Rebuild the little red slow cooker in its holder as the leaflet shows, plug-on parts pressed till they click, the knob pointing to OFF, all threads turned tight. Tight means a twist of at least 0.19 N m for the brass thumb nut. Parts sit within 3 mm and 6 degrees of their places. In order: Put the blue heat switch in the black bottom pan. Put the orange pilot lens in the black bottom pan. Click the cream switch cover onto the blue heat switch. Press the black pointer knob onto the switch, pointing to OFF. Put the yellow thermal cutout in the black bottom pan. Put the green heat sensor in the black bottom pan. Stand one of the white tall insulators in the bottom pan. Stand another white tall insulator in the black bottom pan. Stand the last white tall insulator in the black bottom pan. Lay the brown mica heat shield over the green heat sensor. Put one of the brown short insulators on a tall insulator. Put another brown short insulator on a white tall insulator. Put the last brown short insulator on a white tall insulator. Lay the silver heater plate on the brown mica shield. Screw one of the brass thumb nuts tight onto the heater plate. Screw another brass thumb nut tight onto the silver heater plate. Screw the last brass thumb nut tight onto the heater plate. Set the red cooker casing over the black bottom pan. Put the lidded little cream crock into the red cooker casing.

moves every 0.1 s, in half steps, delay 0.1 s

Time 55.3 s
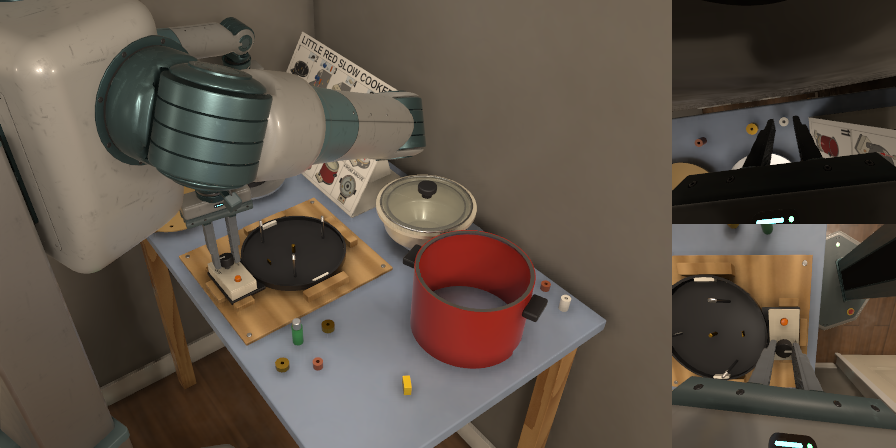C539 R442724494501600501411501455028e520633472 L434726625492599511582500558033e386637554

R501504493
R499504494
hold
R497506495
R496504497
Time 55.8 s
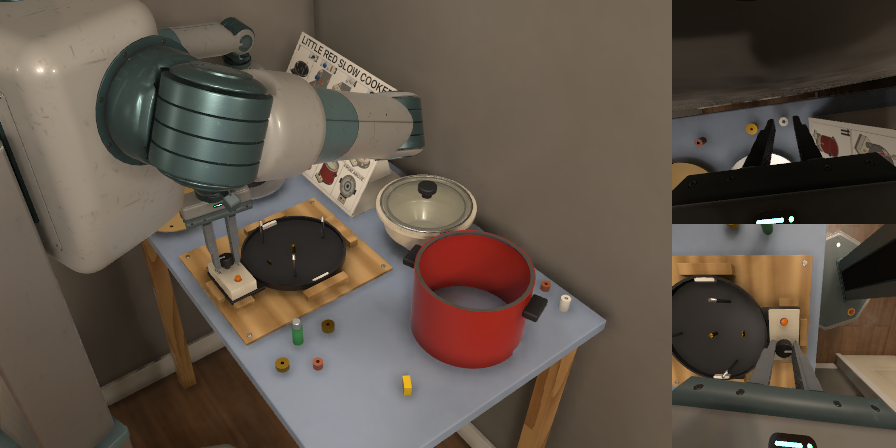C539 R442724494502600501411502455028e519633473 L434726625492599511582500558033e386637554

R499504498
hold
R497504499
R498504501
R501504502
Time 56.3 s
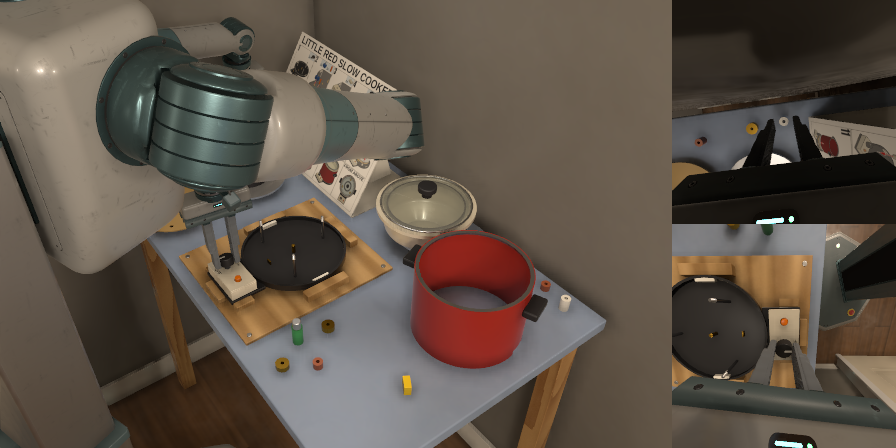C539 R442724494502600500411502455028e519633473 L434726625492599511582500558033e386637554

hold
R504504503
hold
R505504502
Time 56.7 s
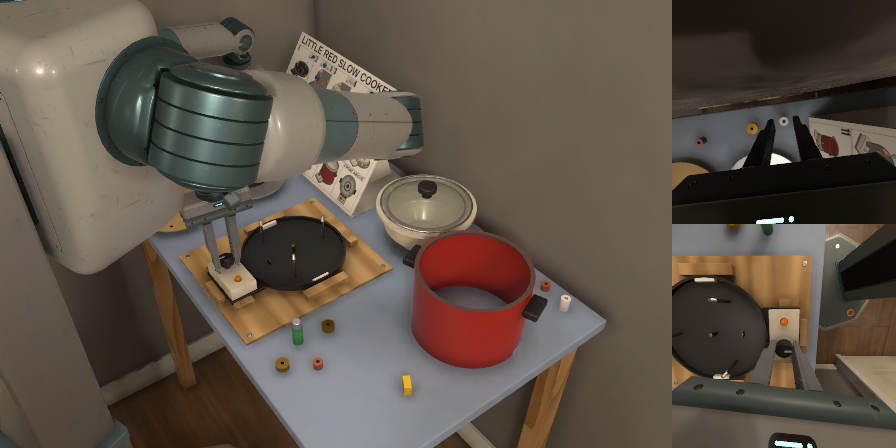C539 R442724494502600500411501455028e519633473 L434726625492599511582500558033e386637554

hold
R507504501
R509504500
R508504498
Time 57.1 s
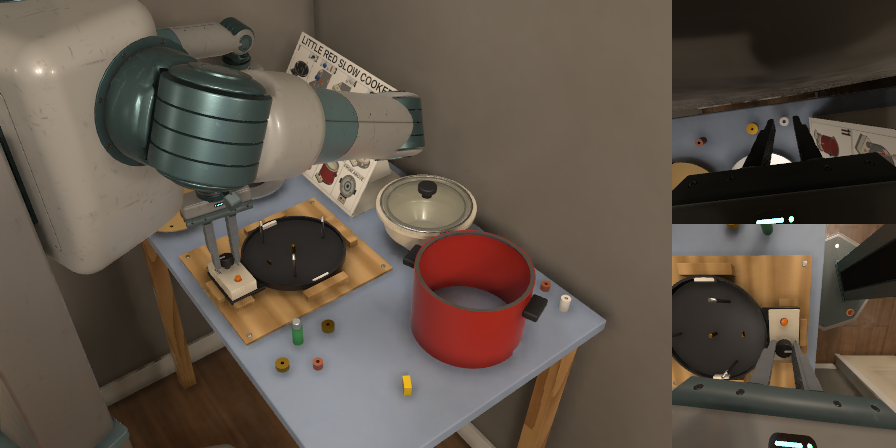C539 R442724494501600500411501455028e520633472 L433726625492599511582500558033e386637554

hold
R509504495
hold
R508504494
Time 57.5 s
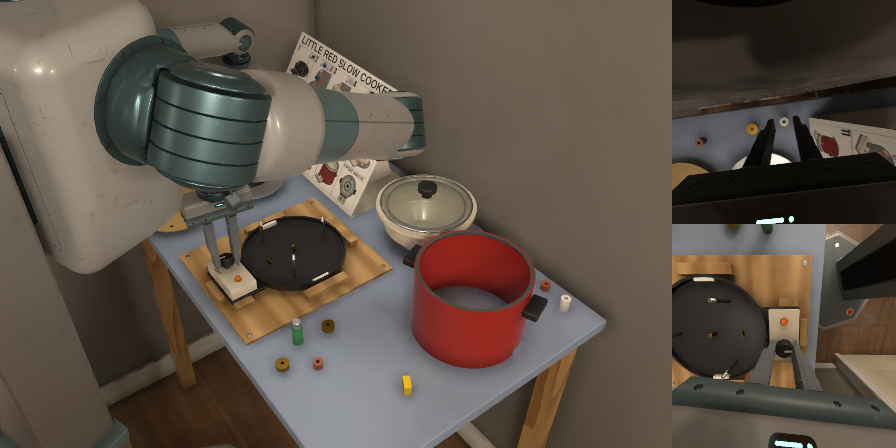C539 R442724494501600500411501455028e520633472 L433726625492599511582500558033e386637554

R507504492
R504504491
hold
R502506490
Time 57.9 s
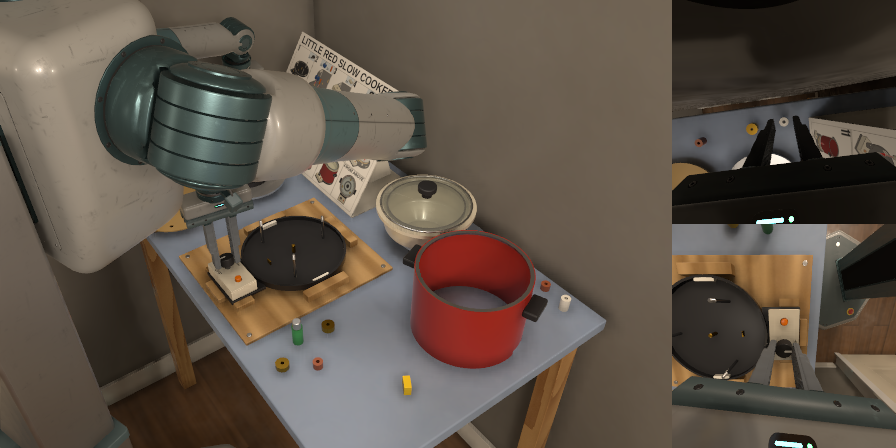C539 R442724494501600501411501455028e520633472 L434726625492599511582500558033e386637554

hold
R499506489
hold
R495504489
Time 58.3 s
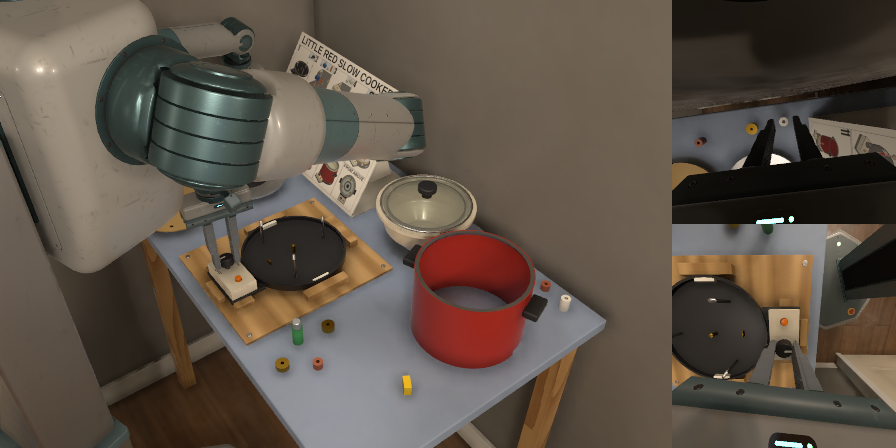C539 R442724494501600501411502455028e520633472 L434726625492599511582500558033e386637554

hold
R494506492
R492504493
hold
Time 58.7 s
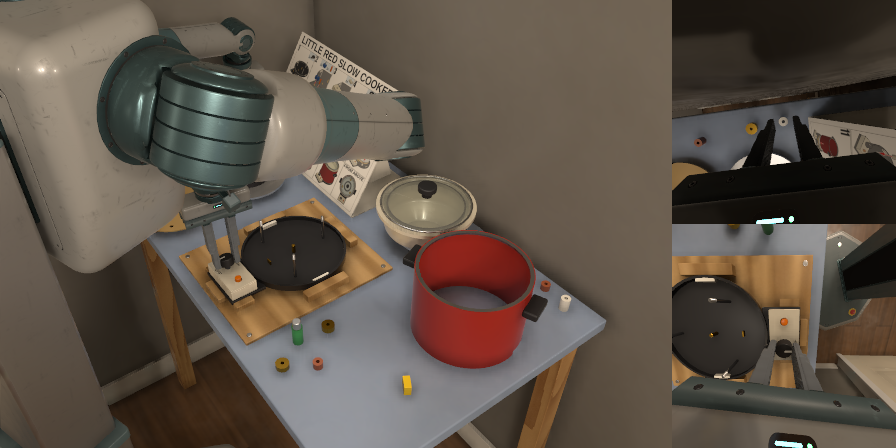C539 R442724494502600501411503455028e519633473 L434726625492599511582500558033e386637554

R490504494
R489504497
R490504498
R491504500
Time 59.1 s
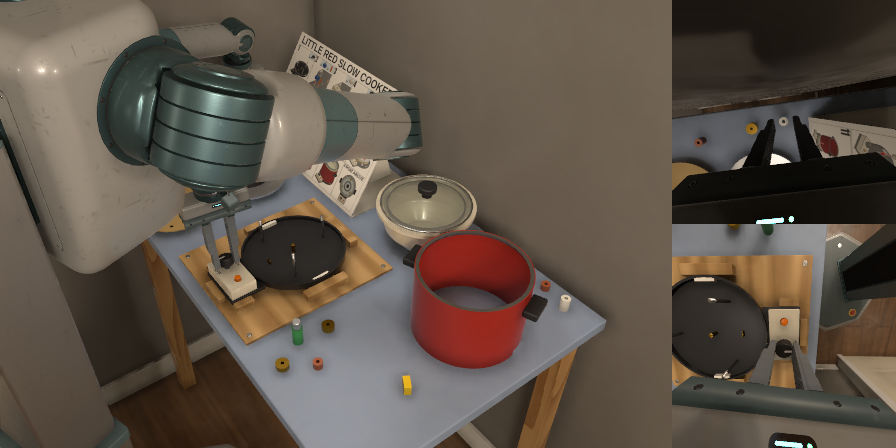C539 R442724494503600501411503455028e518633473 L434726625492599511582500558033e386637554

hold
R496504500
R499502503
R500502504
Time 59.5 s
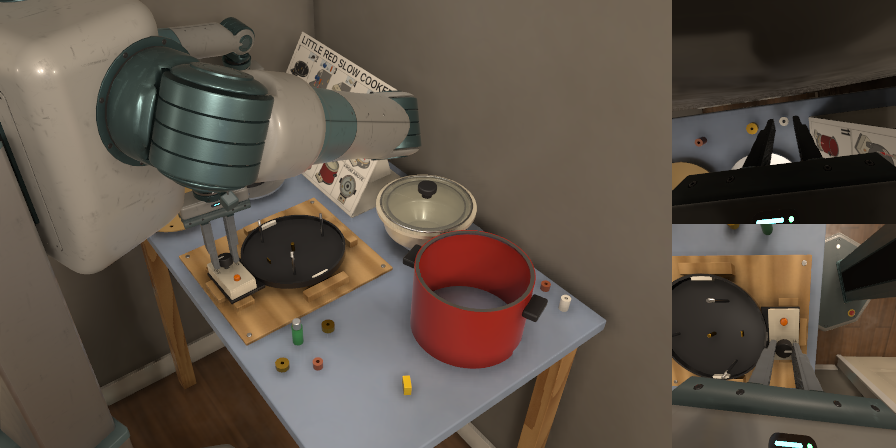C539 R441724494503600500411502455028e518633473 L434726625492599511582500558033e386637554

R502504504
R503504505
R505502506
R508502507
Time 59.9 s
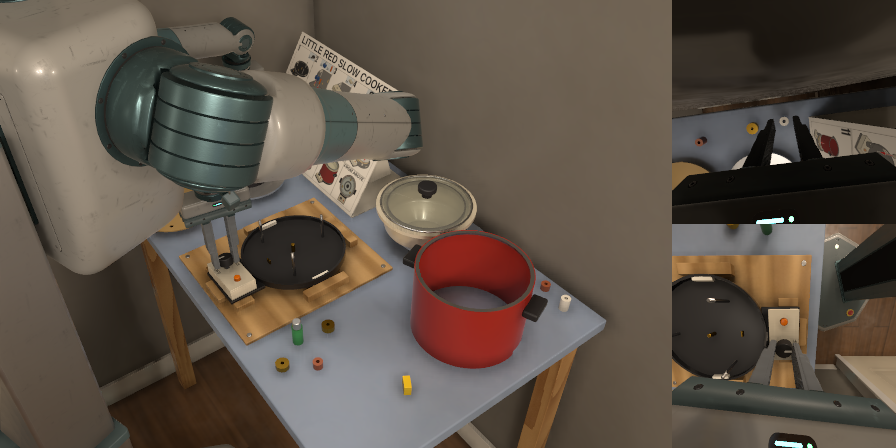C539 R442724494502600499411501455028e519633473 L434726625492599511582500558033e386637554

R508502507
R510504506
R510502506
R512504505
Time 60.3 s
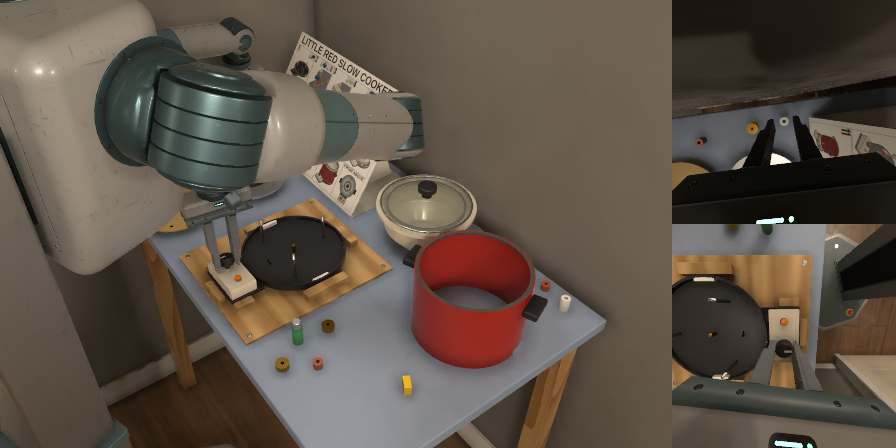C539 R442724495501600499411501455028e519633472 L434726625492599511582500558033e386637554

R513504503
R514502502
R513504500
R513504498501502497500
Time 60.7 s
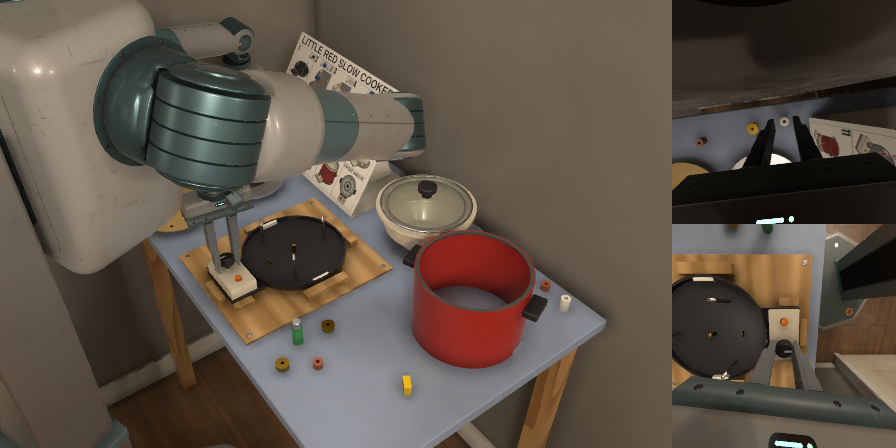C539 R442724495500600500411500455028e520633472 L433726625492599511581500558033e386637554

R509504495500504496500
R506504495500506496500
R502504495500506496500
R500506496
